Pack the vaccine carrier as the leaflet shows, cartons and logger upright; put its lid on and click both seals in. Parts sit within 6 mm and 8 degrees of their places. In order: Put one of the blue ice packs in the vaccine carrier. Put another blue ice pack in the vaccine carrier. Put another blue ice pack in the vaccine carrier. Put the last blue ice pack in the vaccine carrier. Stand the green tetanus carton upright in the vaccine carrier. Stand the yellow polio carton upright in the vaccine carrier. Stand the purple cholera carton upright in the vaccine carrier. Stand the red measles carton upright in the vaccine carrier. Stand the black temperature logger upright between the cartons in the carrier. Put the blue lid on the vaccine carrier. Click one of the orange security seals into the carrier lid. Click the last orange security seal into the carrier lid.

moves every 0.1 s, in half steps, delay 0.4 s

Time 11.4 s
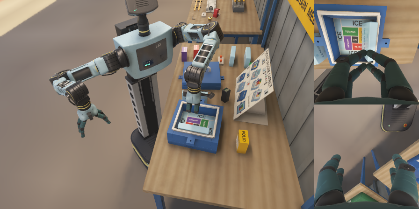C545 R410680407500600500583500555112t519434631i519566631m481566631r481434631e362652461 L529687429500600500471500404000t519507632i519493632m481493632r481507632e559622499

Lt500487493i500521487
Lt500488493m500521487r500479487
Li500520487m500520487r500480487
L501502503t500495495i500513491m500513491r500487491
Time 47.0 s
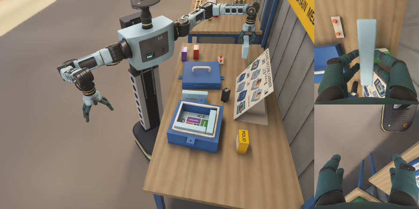C545 R410680429500600500585500553112t519434631i519566631m481566631r481434631e363652484 L638687587501600501596499473028t519522631i519478631m481478631r481523631e572642624

L404498398497502501500e518504485
L404498398
L404498398
L404498398
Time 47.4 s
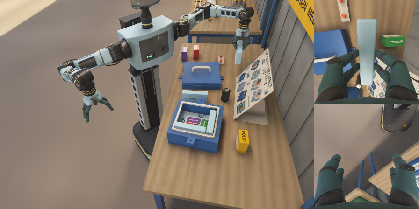C545 R410680429500600500585500553112t519434631i519566631m481566631r481434631e363652484 L623687570501600501596499472028t519522631i519478631m481478631r481523631e571643625

L404498398499502504500
L406498398
L404498398
L404500398
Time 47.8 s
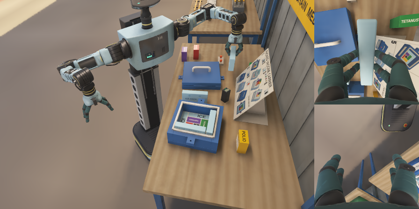C545 R409680429500600500585500553112t519434631i519566631m481566631r481434631e363652484 L607687552502600501596499472028t519522631i519478631m481478631r481523631e574643622

L404498398
L404498398
Re501500498 L403498400497502501500e544502378
L403498400
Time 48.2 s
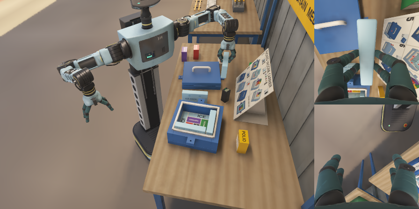C545 R409680429500600500585500553112t519434631i519566631m481566631r481434631e363652484 L591687535501600501596499471028t519522631i519478631m481478631r481523631e583643612

L403498400
L403498400499502502500
L403498400
L405498400
